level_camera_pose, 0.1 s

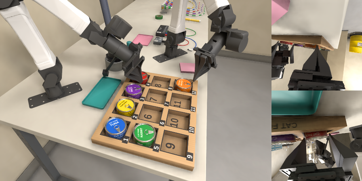R 13 408 582, 78 63 2, -4 2 100, 75. L 240 411 559, -61 60 -52, 65 0 -76, 0. Camera 447, 0 64 76, 100 1 0
R503602395578563502496502600075 L560603390439560448565500424000

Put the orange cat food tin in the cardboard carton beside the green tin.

R503602395577564502496502600075
